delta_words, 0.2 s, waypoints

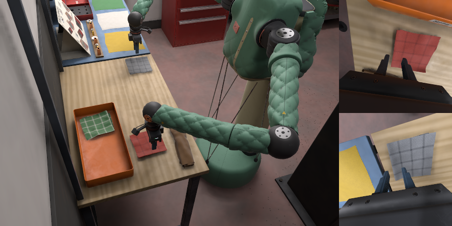R -154 1076 1588, 0 100 0, 30 0 -95, 34. L -22 1078 844, 0 100 0, -31 0 95, 34. Base. Camera 2011, 4 72 70, 100 -5 0

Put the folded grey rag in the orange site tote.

R right 1 down 2 away 7 tipaway 0 L near 1 tipaway 1 B500500500
